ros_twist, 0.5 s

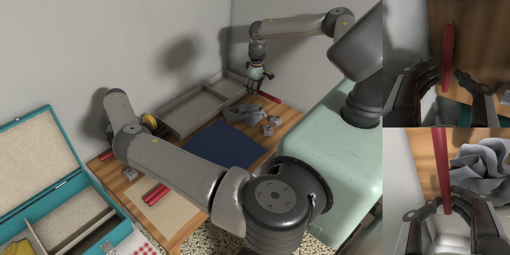R 565 -478 95, -1 -16 -99, 1 99 -16, 17, tips 0 -17 145, 23 17 146, 0 18 146, -23 18 147. L 776 176 49, 34 -1 -94, -94 8 -34, 28, tips 0 23 145, 23 -22 147, 0 -22 146, -23 -22 146. Base. Camera -5 495 886, 53 -50 -69, -70 -71 -3

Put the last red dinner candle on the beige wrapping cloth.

right_twist: {linear: {x: 0.000, y: 0.000, z: 0.000}, angular: {x: 0.00, y: 0.00, z: 0.00}}
right_gripper: {position: 0.003}
right_thumb: {thumb_x: 0.000, thumb_y: 0.000, thumb_z: 0.000}
right_index: {index_x: 0.000, index_y: 0.000, index_z: 0.000}
right_middle: {middle_x: 0.000, middle_y: 0.000, middle_z: 0.000}
right_ring: {ring_x: 0.000, ring_y: 0.000, ring_z: 0.000}
left_twist: {linear: {x: 0.017, y: -0.001, z: -0.045}, angular: {x: 0.00, y: 0.00, z: 0.00}}
left_gripper: {position: 0.028}
left_thumb: {thumb_x: 0.000, thumb_y: 0.000, thumb_z: 0.000}
left_index: {index_x: 0.000, index_y: 0.000, index_z: 0.000}
left_middle: {middle_x: 0.000, middle_y: 0.000, middle_z: 0.000}
left_ring: {ring_x: 0.000, ring_y: 0.000, ring_z: 0.000}
cmd_vel: {linear: {x: 0.000, y: 0.000}, angular: {z: 0.000}}
